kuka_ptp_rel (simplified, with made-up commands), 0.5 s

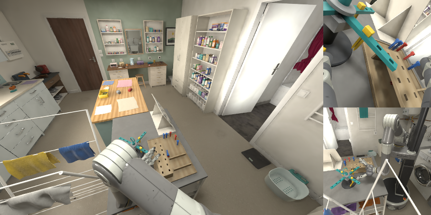R joints -71 56 2 121 -131 91 -158, 451 367 965, 97 -7 -24, 9 -81 58, 152, tips 0 -93 176, 30 119 162, 0 91 178, -30 125 157. Torso joints 853. Base. Camera 26 169 1738, 80 12 -58, 14 -99 0

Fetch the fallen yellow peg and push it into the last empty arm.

PTP_REL {A1 1.81, A2 0.86, A3 -0.86, A4 -4.54, A5 -0.45, A6 -2.30, A7 -2.51}
